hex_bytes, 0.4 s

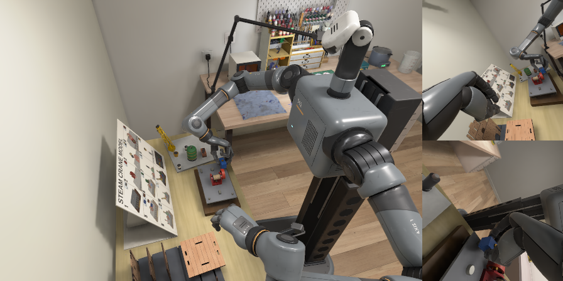R 41 844 784, 14 88 -45, 97 -2 25, 17, tips 16 27 124, 25 60 125, 6 61 125, -14 43 57. L 39 652 366, -25 91 33, 63 41 -66, 4, tips 17 -36 124, 24 -57 124, 6 -56 125, -13 -57 121. Base. Camera 948, -1 68 74, 100 1 0

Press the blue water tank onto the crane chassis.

82082382784889B885FA7800800800800800800800800800800800800800800800800800800F58800800800800800800800800800800800800800800800
